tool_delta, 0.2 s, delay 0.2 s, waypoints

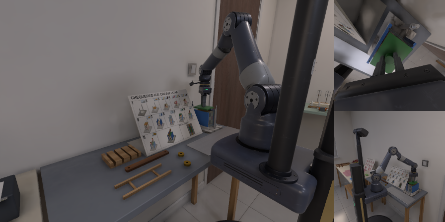R 246 223 1036, 0 100 -1, -4 1 100, 25. Base. Camera 385, 0 25 97, 100 0 0

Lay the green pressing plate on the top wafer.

R501500521501501500475 B500500500
